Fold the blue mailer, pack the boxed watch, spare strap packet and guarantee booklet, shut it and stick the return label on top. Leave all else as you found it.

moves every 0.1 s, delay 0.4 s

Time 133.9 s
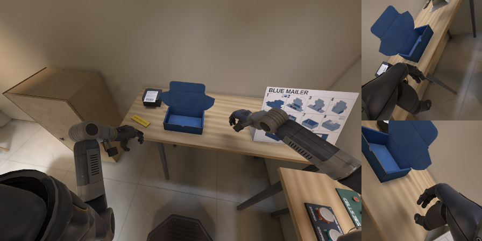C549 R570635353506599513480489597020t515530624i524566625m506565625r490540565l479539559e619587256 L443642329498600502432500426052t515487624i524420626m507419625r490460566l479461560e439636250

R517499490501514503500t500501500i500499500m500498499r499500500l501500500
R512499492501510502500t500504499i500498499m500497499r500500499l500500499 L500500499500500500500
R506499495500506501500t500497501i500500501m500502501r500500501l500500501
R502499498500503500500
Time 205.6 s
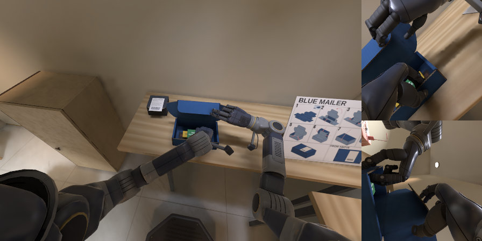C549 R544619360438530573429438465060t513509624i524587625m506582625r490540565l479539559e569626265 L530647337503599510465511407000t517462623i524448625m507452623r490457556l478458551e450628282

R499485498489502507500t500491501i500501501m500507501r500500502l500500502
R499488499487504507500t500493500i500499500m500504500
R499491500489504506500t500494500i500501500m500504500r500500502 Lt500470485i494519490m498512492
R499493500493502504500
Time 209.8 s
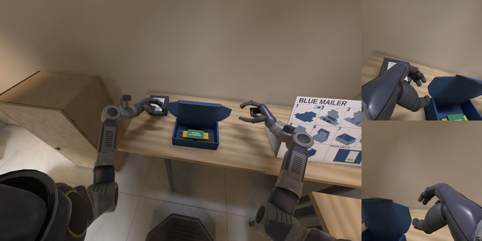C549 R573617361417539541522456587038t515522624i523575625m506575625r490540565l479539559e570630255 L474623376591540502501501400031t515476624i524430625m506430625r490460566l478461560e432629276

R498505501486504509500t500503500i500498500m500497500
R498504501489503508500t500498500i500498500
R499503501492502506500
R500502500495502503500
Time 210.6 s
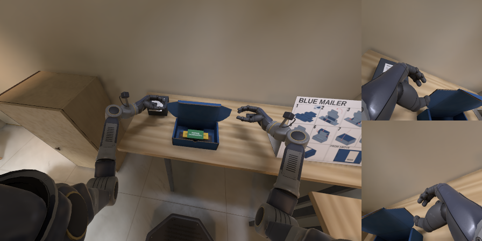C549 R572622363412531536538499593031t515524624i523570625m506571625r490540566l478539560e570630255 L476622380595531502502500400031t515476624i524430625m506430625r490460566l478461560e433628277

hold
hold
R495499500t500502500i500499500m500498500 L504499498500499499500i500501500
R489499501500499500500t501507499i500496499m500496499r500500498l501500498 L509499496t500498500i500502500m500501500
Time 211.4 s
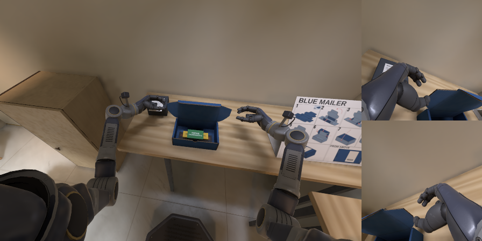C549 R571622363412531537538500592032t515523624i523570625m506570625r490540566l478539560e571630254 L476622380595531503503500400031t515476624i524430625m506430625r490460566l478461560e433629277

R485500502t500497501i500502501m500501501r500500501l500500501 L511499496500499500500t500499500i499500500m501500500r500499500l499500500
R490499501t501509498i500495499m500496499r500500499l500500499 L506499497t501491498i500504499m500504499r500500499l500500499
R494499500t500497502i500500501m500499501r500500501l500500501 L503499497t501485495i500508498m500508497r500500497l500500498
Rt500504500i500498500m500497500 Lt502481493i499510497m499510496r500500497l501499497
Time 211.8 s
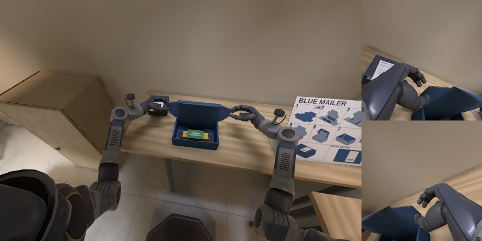C549 R562622365411531534536500593022t515530623i523567625m506566624r490540565l479539559e568631255 L483622378595531505506500400024t515472624i524432625m506433625r490460566l479461560e436630274

Rt501512497i499494499m500493498r500501498l501500498 Lt501487496i499507499m500507498r500500497
Rt500502500i500496500m500497500r500500501l501500500 Lt499514505i501497503m500495503r500500503l500500503
Rt499500501m500497501r500500501 Lt499507503i501496502m500498502l500501503
Rt499496503i501499501m500499502l500500502 Lt501492496i500503498m500505498r500500501l500500501
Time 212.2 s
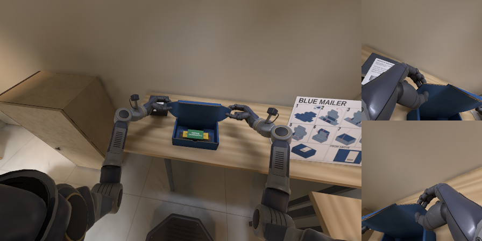C549 R558622366411531533535500594017t516532623i523565625m506564625r490540565l478539559e568631255 L486622377595531506506500400005t516459621i523439623m506440623r490460563l479461558e437631273

Ri500497501m500496501 Lt504469485i498515494m499517493r500500497l501500497
Rt500503500i500496500m500495500 Lt499503502i501501501m500500501r500500501l500500501
Rt500506500i500495500m500495500 Lt499507503i500496502m500498501
R500499499i500494500m500494500 Lt501492497i499503499m500505498r500500501l500500501
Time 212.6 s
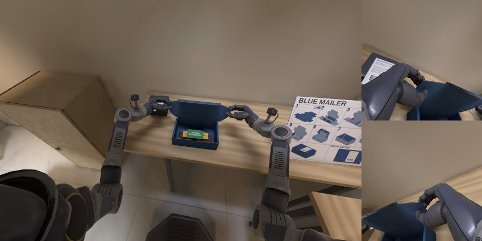C549 R558622366411531533535500594010t515536624i523562625m506560625r490540566l479539559e568631254 L486622377595531506506500400010t516464623i523439625m506438624r490460565l479461559e437631273

Rt500505500i500495500 Lt504473486i498513494m499515493r500500497l501500497
Rt500499499i500494499m500500499 Lt504469483i498516493m499517492l501500497
Rt501516494i499494497m499492495r500500499l500500499 Lt504473485r500500497l501500497
Rt503530486i497488494m499486492r500500497l500500497 Lr500500497l500500498
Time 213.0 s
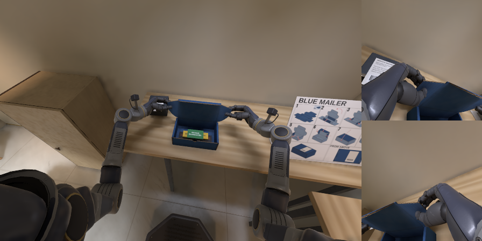C549 R558622366411531533535500594004t515538624i524558625m506555626r490540566l479539560e568631254 L486622377595531506506500400004t515460623i524441625m506441624r490460565l479461559e437631273

Rt505540478i496484492m498481489l501500497 Li497513495l500500498
Ri496483492r500500497 Lr500500497l500500498
Rr500500497l501501497 Lr500500497l500499498
Rt505537479
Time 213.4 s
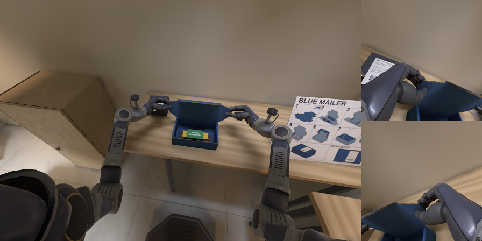C549 R558622366411531533535500594000t515539624i524553625m506553625r490540566l479539559e568631255 L486622377595531506506500400000t515456621i524444623m504443623r491460562l479461556e437631273

Ri501482491r500500497 Lt504472485i498515494m502516492r499499498l500499498
Ri502482491r500500497l500500498
hold
Rt505537479r500501497l500500498 L500501499500500500500t505471484r500498499l500499499
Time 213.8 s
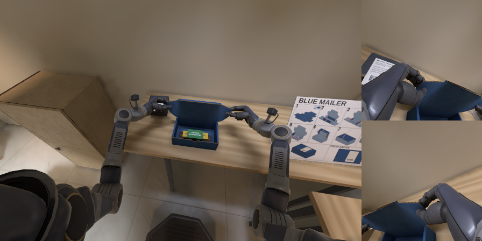C549 R558622366411531533535500594000t514542624i518553625m507553625r490540562l479540556e568631255 L486622377595531506506500400000t515456621i522444624m503444623r491460558l479460553e437631273

hold
Rt504534482i498485493m498483490l500501498 L500501499500499500500t504473486i498512494m504514492l500499499
R500499498500503500500t502527487i498489495m498486492r499501499 L500501498500497500500t502480491i499509496m504510495r500499499
R500499497500506500500t501523490i498491496m499489494 L500501497499494500500t501485493i500507497m505509495
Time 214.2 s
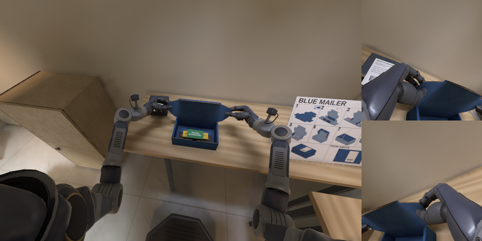C549 R558623366411531533535500594000t516541624i522553625m507553625r490540559l479540553e568631255 L486622377595531506506500400000t515457622i522445624m501445623r490459557l478459552e437631273

R499499496500511500500t501519492i497493497m499490495r499501499l500501499 L501501495499488501500t500488495i500505498m505507496
R498499495500516500500t501517494i499494498m499491496r500501499 L501501493500484501500t499490496i500504498m502505497
R497499493501517500500t500515495m498492496 L501500492500483500500t498492497m500504498
R497500494501518500500t500513495i499495498r500501499 L501500492500482500500t498494498i499503499m500504499
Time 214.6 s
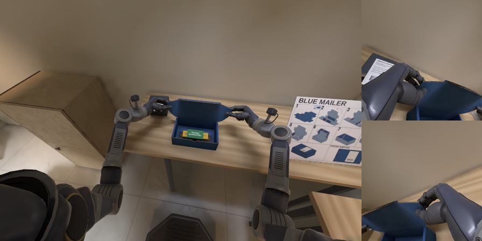C549 R558623366412531535537501593000t516541624i525553625m506553625r490541557l478541551e567631254 L486622377595530508508501400000t515457622i522444624m501445624r490457556l478458551e437631272

R497500495500518500500m499492496 L501500493500482500500t498495498i499503499
R497500494499518500500t501512496i500495498r500501500 L501500493500482500500
R496500494500518500500t501511496 L502500492500482500500
R495500494500518500500i500496498 L503500491500482499500t498495498i500503499
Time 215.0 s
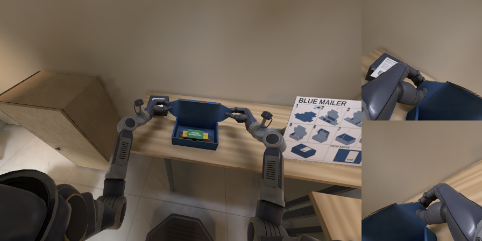C549 R558622365423531556558500581000t515541624i523554625m506554626r490542556l478542551e560635243 L486622376590531531533500405000t516457622i523443624m506443624r490457556l478458551e443635260

R494501493500517500500 L504500491500482500500t498496499
R493501493500517500500t502511497i499496499 L504501491500483500500i500502499
R492501493500517500500t502510497 L505501491500483500500
R492500493500517500500 L506500491500483500500
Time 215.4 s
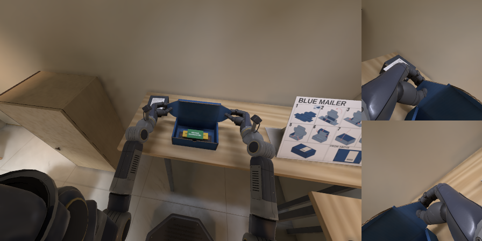C549 R557622363441531574578500562000t514540624i524554625m506555627r490543556l478542550e555636236 L486622374578531554557500418000t516457622i523443624m507442625r490457556l478458551e447636251

R490501493500515500500 L507500491500485500500i499502500
R488500492500512500500 L508500489500489500500
R485500491500507501500 L511500487500494500500
R482501491 L514501486500497499500t500496499i500503499m499506497
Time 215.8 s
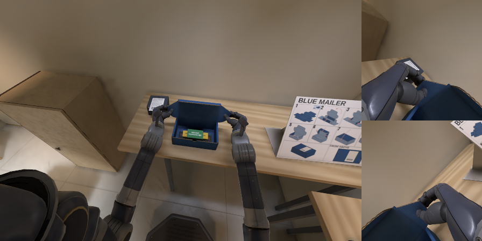C549 R555622361462531587592500540000t514541624i524555626m506556627r490543556l478542550e553637233 L487622370561531573577500436000t515458623i523443624m507442625r490457556l478458551e448637249

R481504492499501500500 L516503486
R481505492 L515505487499500501500t500495498m499504498
R485508491497500499500 L512507487497500502500
R490511490494500499500 L508510486494501503500t499493497
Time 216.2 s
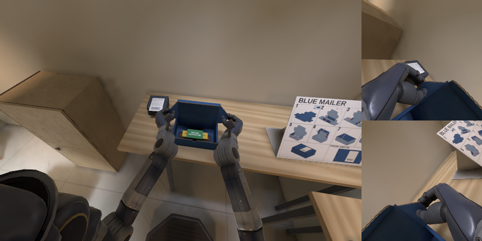C549 R551622357475530592596500526000t514541624i524555626m506555626r490543556l478542550e554636232 L490622366550531581585500447000t515458623i523443625m507443625r490457556l478458551e447636250

R493514488491500498500 L506513486492502504500
R496516488490499498500 L504516487491502505500
R498518490489499498500 L503518489491502505500
R499520492490499498500i498493498m500492496 L502518490492502504500
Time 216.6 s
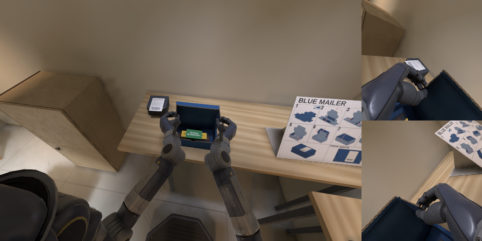C549 R545624353476533592597500525000t515540625i525555626m506554626r490543556l478542550e554637231 L494624361548533581586500449003t516460624i524441625m506442625r490457556l478458551e447636249

R499518493492499498500 L501516493493501504500
R500516495493500499500 L501514495494501503500
R501512497495500500500 L502510496t500494498i498508498m500503499
L503506498498501501500
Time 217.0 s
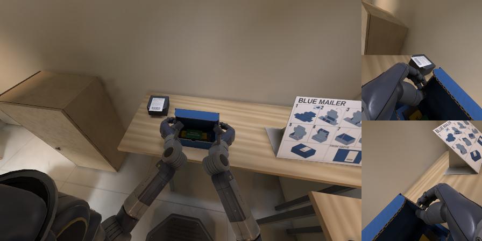C549 R544630348478544587597500525000t516541625i525556626m506554626r490543556l478542550e555637229 L494631356545545577586500449003t516460623i524439626m506444624r490457556l478458551e447636247

L503503499
hold
Rt499514495i497491496l500500501
R501504499t501525489i496486494m499487493r500499501l501499502 L502502500t499494498i499506498m500502499
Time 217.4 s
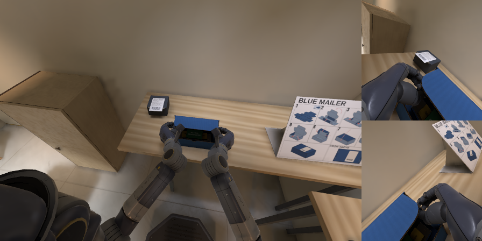C549 R544634346479550584597500525000t516540625i525556626m506554626r490543556l478542550e555636228 L493635354544550574586500449002t516459623i524440625m506444624r490457556l478458551e447636246

R502504499t503537480i495480490m498481488 Lt499496499i500504499m500501500
R503504499t503538479i495479490l501500500 L501501500t500498500i500502500
R503503499498499500500m497480488r500501499l500501499 Lt500501500i500499500m500499500
L501500500t500502500i500498500m500498500
R502503499i494481490 Lt500499500i499500500m500501500
R502503499 L500499500t500500499i500499500m500499500
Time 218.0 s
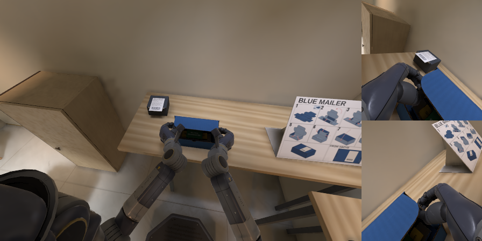C549 R544635346479550584597499525000t517541624i523555626m507554626r490542557l479541552e555636228 L493635354544551574586500449002t516459623i523440626m506445624r490457556l478458551e447636246

L499498499500501500500t500503500i500497500m500497500
R501503498 L498498497500503500500t500512500i500491499m500489500r500501504l500501503
L496498494500506500500t499507501i500497500m500493501
R501503499 L493497489499511500500t499511501i500494500m500491501r500501503l501503504
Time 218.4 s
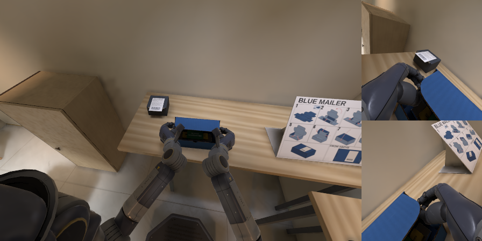C549 R545635346479550584597499525000t517541624i525554625m507553625r490543556l478542551e555636228 L493635354544551574586500449004t516460624i523439626m506444624r490457556l478458551e446636246

L491495484499515500500t499506500i501499500m500496500r500501505l501501504
L488494482500517500500t499508500i501496500m500495500r500501505l500500503
L488493483501517500500i500499500m500498500r500501505l500500503
L490494487501513500500t499504500i500497500m500497500r500501503
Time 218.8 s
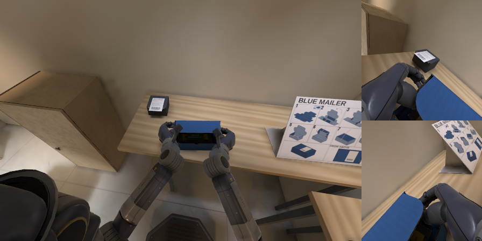C549 R545635346478550584597499525000t517541624i524554625m507553625r490543556l478542551e555636227 L492634352549552570582500442020t516469624i523433625m506435625r490458559l478459553e445636239

L494495491501509500500t499503500r500500502l500500502
L495496496499507501500m500498500l501500502
L493496500498506503500t500501500i500497500m500497500
L489493502497508506500
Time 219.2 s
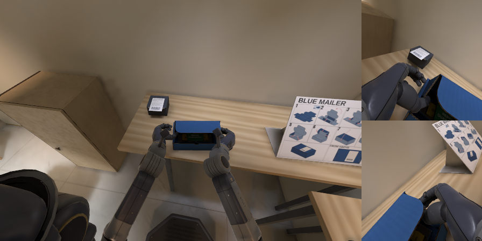C549 R545635346478550584597499526000t517541624i524554625m507553625r490543556l478542551e555636227 L489632344565552556565500424034t515479624i524430625m506430625r490460564l478460557e445633226

L486491503496512508500t501502500i500496500m500496500
L486489504495514509500
L487488504495514510500t500503500i500497500m500497500
Rt501536480i495482492 L491487504495515510500i500498500
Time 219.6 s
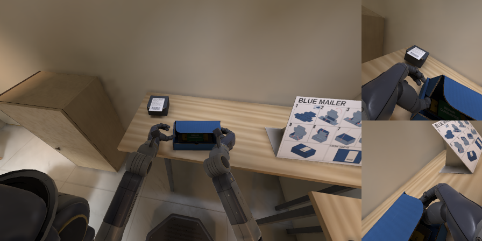C549 R545635346478551584597499526000t517541624i524554625m507553625r490543556l478542551e555636228 L486630343569555548557500418038t514481624i524427625m507427625r490459566l479461559e445634228

L495487505495515510500t500503500i500497500m500497500
L499486506495514510500
L503486507495514509500t500503500i500497500m500497500
Rt501538479i491484492m497483489 L506485507495514509500t500503500m500497500
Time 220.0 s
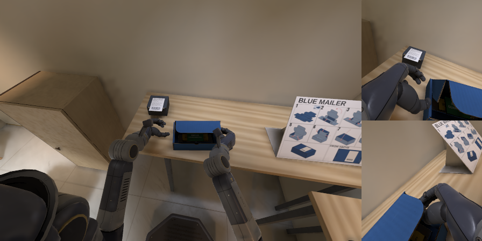C549 R545635346478551583597499526000t517541624i524554625m507553625r490543556l478542551e555636227 L480626344568566531541501409044t515482624i524424625m507424625r490459566l479461559e448636238

L508484507495514510500t500503500i500497500
L509485508495514510500t500503500i500497500m500497500
L511485508495514510500t500503500i500497500
L516487506495514509500m500498500
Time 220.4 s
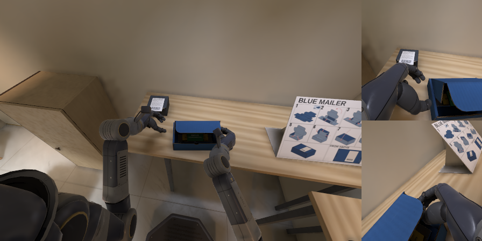C549 R545635346478551583597500525000t517540625i528553625m507552625r490543556l478542551e555636227 L479620347562578509517497402050t515486624i524421625m507420625r490459566l479461559e452635264

L522489504496513509500t500502500i500498500m500498500
Ri491483491 L530492503496512509500
L537495501496512508500
L544498500496512508500
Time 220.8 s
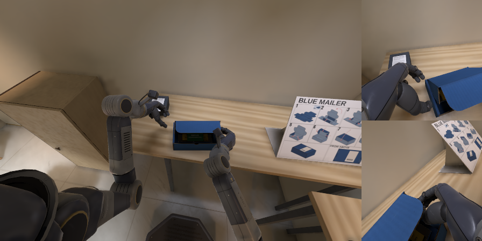C549 R545635346478551583597500525000t517541625i528553625m507552625r490543556l478542551e555636227 L484614349549587490496491400057t515489624i524417625m507417625r490459566l479461559e454628283

L549500498496511508500
L546501498497509506500
L539500498498508505500
Ri491482491m497484490 L528500498498506504500
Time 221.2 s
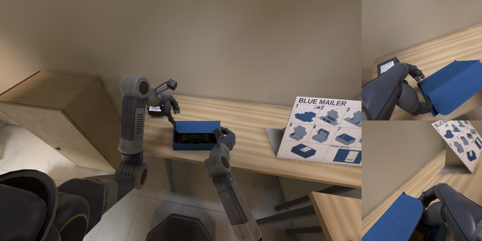C549 R545635346478551583597500525000t518540625i529553625m507552625r490543556l478542551e555636227 L497611350533591476479482404060t515490624i524416625m507416625r490459566l479461559e459620294

L517500498499504502500
L507500499
hold
hold
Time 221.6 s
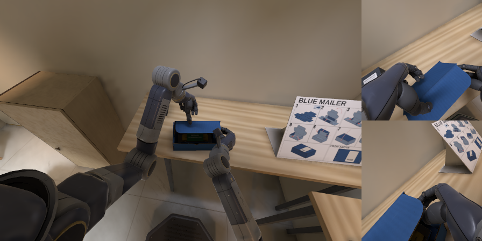C549 R545635346478551583597500525000t518540625i529553625m507552625r490543556l478542551e554636227 L514612349521592468469475408060t515490624i524416625m507416625r490459566l479461559e465615298

L501502497501498500500
Rt501529486i500485493m498486492 L501505494501495500500
Rt500510496i500495498m499495497 L502509491502492499500
R502502499t500499500i499501500m500501500 L502511490503491499500
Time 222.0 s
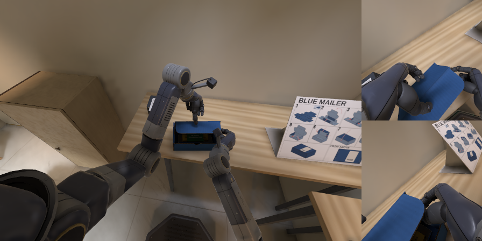C549 R545635346478551583597500526000t516541624i520554625m507553625r490543556l478542551e555636227 L519612349518592466466474410060t515490624i524416625m507416625r490459566l479461559e468613299

Rt499498500i497502500m500502500 L502509491502492500500
R502501499t499500500i499501500m500501500 L501507493502494500500
R502500499t499500500i499502500m500502500 Le496504497
R502499500t499496499i499504500m500505500 L500501498
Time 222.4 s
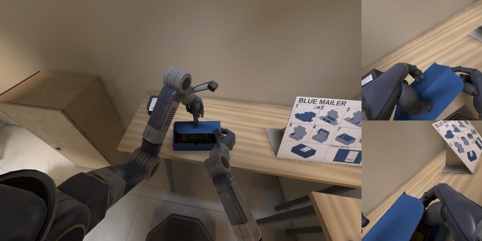C549 R545635346478551583597500526000t517540625i523554625m507553625r490543556l478542551e555636227 L519615347522593470474476406060t515490624i524416625m507416625r490459566l479461559e467618294

R502499500t499490499i501510500m500510500r500500503l500500503
R501499499t499495499i501503500m500504500r500498506
R502498496500497500500t499491499i502508500m500508500r500499504l500499503
R503497493500493500500t499496500i502504500m499504500r500497504l501498505
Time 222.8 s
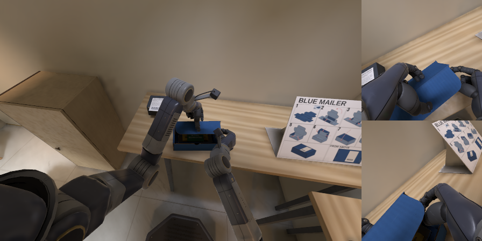C549 R545635346478551583597500526003t516537625i520556625m507555625r490543556l478542551e554636227 L520618345524594474480479404060t515491624i524416625m507416625r490459566l479461559e466620292

R504497490500488500500t500495500i502506500m499506500r500498503l501497504
R505496487500484500500i502504500m499504500r500498503l500499503
R506495486500482500500t500498500m500503500r500500502l500500502
R506495486500482500500t500497500i500503500m500503500r500500502l500500502
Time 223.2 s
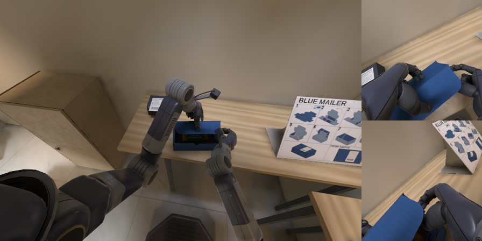C549 R546634345477551583596500527017t515530624i521562625m507562625r490542561l478542554e555636226 L520618345524594474480478404060t515491624i524416625m507416625r490459566l479461559e466620292

R506495486500483500500
R505495487500484500500m500502500
R504496491501487500500i500501500
R502497494501490500500t500498500i500502500m500502500 Lm499501501
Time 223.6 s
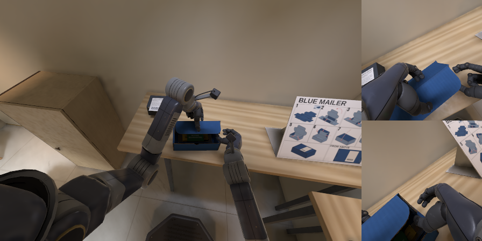C549 R548633340456552573586500551029t515525624i524569625m506569625r490540564l478540558e554635214 L520618345524594474480478404060t515491624i524416625m507415625r490459566l479461559e466620292

R502498497500493498500
R504499500500493496500t500496500i500503500m500503500 Lt501500501
R508499502501490494500 Lm500501500
R512498504501487493500t500496500i500504500m500504500
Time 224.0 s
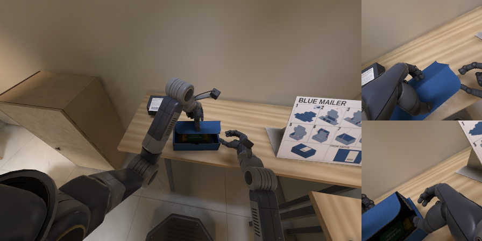C549 R550631335443551564574500567033t515523624i523571625m506571625r490540565l478539560e553634211 L520618345524594474480478404060t515491624i524416625m507415625r490459566l479461559e466620292

R513498505501486491500
R513497504502485491500t500496500i500504500m500504500 Lt500499499i500502500m500503499
R513497504502485491500t500496500i500503500m500504500 Lt500494499i500504500m500504499r500500498l500500498
R512498505502485490500t500496500i500504500m500504500 Lr500500497
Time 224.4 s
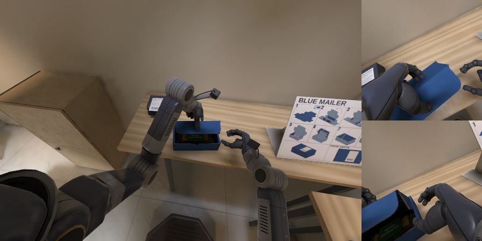C549 R553631335437555555563495578039t515519624i523574625m506574625r490540565l478539560e552635217 L520617345524594474480479404061t515491625i524416625m506415626r490459566l479461559e466620292

R511499506501485490500t500496500i500504500m500504500 Ll500500497
R510499508501485491500t500496500i500504500m500503500 Lr500500497
R508499510502485491500t500496500i500504500m500504500 Lt500499500r500500497l500500498
R507500512502486490500 Lt499501500i500499500m500502500l500499498
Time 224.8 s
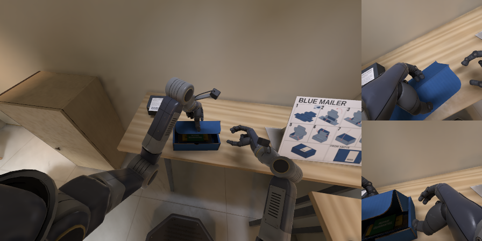C549 R558630336434562543545487588047t515516624i523578625m506578625r490540565l478539560e551636227 L520618345524594474480479404059t516490624i524417625m506416625r490459566l479461559e466620292

R505501515501486490500t500496500i500504500m500504500 Lt499502500m500501500r499499498
R503502516501485491500 Lt499502500r499499500
R502502517501485491500t500495500i500504500m500504500 Lt500503500i500499500l500500501
R502502517502486490500t500497500 Li500499500r500500502
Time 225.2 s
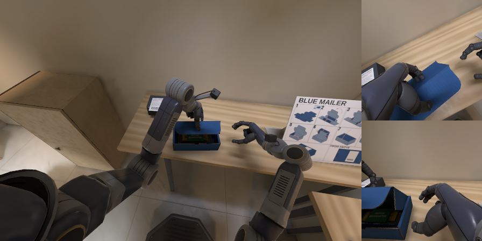C549 R562630340435570529521480596056t515511624i523583625m506583625r490540565l478539560e552635243 L520618345524594474480479404055t516488624i524419625m506416625r490460562l479461556e466620292

R503502517502486490500t500495500i500505500m500505500 Lt500502500l501501502
R502502517501485491500t501497500i500503500m500503500 Lt500502500i500499500m500499500r500501502
R502502517501485491500t501495500i500505500m500505500 Ll501501502
R502502516502486491500t500497500i500502500m500503500 Lr500500502
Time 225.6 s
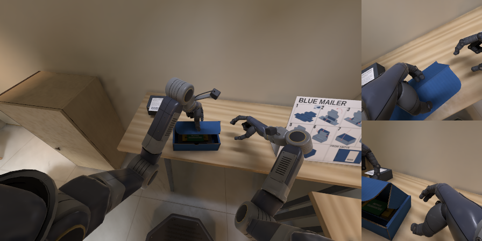C549 R565632348441580515492476597066t514506624i523587625m506587625r490540565l478539560e557630261 L520618345524594474480479404058t515490624i524418625m506417625r490459561l478460555e466620292

R502502516502486491500t500495500i500505500m500505500 Lt500499500
R501502517502486490500t500497500i500503500m500503500
R498503516502485490500t500495500i500505500m500505500
R495503514502485491500t500497500m500503500
